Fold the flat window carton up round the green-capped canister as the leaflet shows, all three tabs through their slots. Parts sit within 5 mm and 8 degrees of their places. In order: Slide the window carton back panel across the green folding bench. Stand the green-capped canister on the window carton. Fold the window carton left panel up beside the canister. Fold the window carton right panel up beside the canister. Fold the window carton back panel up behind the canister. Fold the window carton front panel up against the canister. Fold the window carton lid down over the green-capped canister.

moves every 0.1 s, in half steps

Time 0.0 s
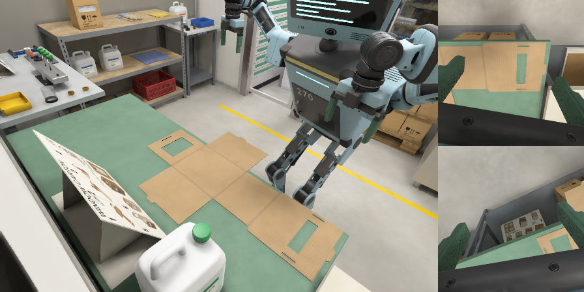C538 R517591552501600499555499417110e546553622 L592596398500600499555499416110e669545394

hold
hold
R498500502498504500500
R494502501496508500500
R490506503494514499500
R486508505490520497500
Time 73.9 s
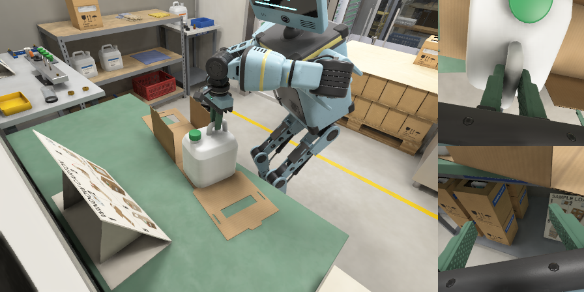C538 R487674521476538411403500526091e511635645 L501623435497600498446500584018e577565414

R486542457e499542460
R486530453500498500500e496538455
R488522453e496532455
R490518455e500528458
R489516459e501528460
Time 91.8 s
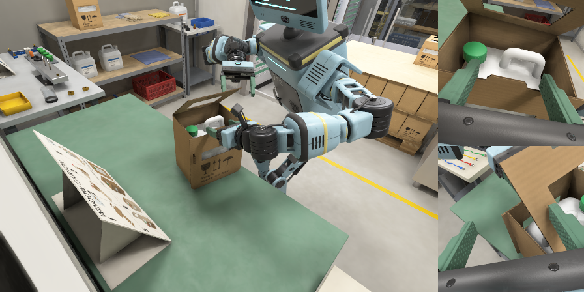C538 R521598450505544410400500494091e495604567 L503614423449534579584500554076e606584400

R514528481508498501500 L500498496
R509526487506498501500 L509498487
R507524489506498499500 L519496471
R507524491506498499500 L528494456
R505524492 L535494447
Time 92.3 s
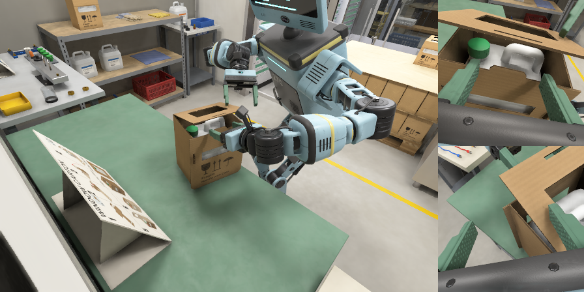C538 R524605447506550414400500493091e497604563 L507612417449534579584500554076e608585400

R504524494504498500500 L537494445
R504522494506498501500 L535492449
R502522496 L528494458
R500522498504500500500 L521498470
R500520498 L511500485
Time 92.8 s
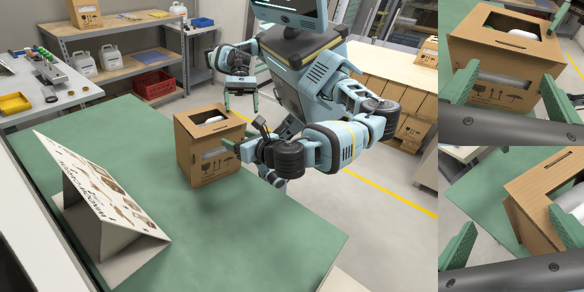C538 R524611445507553416400499492091e498606561 L515611405449534579584500554076e611586399

R500516498502500498500 L503500494
hold
R498512500504500498500
hold
R500512500
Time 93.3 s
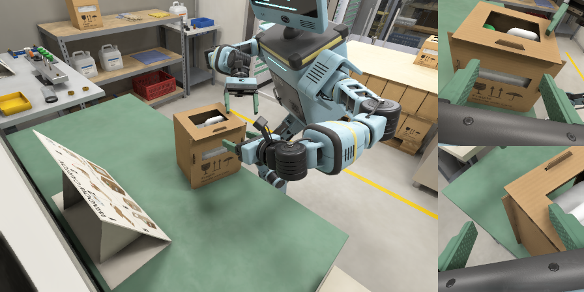C538 R525612445507553416400498491091e498606561 L516611404449534579584500554076e611586399

hold
hold
hold
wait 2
R495496514
R489480529
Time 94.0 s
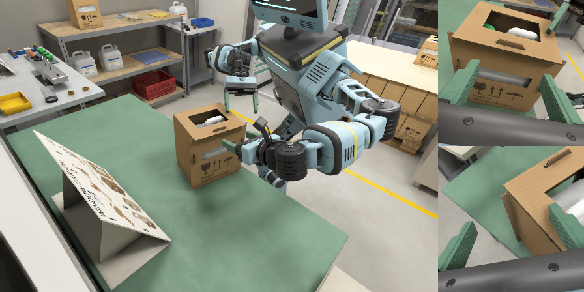C538 R524611447507554416400499491091e498606562 L516611404449534579584500554076e611586399

R482466551498504496500 L498500500
R476464570492508497500
R469476584488512499500
R462488589488516501500e472518592
R462492591486516501500
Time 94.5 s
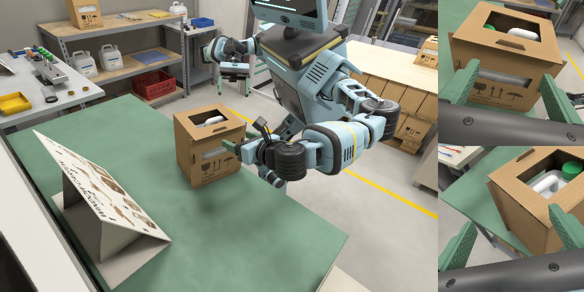C538 R516605468498546411400499502091e491608580 L516611404449534579584500554076e611586399

R462492589486516499500
R465494585486516499500
R467494579488514501500
R472496564490512501500e502514570
R482496543494508499500
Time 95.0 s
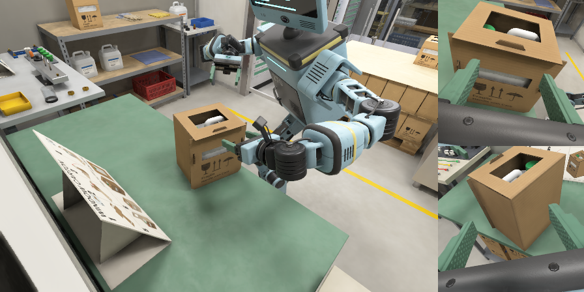C538 R508603489486536408401500515091e489615603 L516611404449534579584500554076e611586399

R492500521498504500500
R497500506
hold
hold
hold
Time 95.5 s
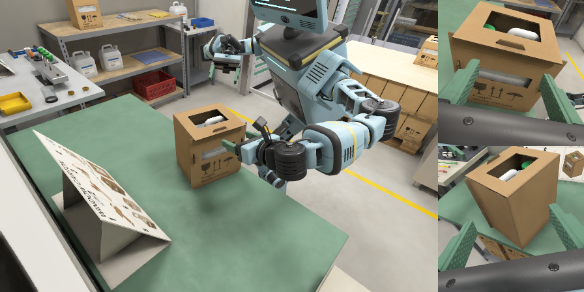C538 R507603490485536408401500516091e490615606 L516611404449534579584500554076e611586399

hold
hold
hold
hold
hold
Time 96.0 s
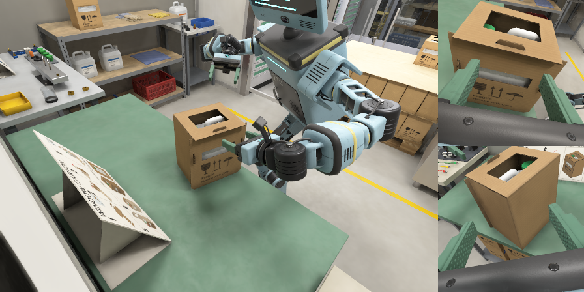C538 R507603490485536408401500516091e490615606 L516611404449534579584500554076e611586399

done
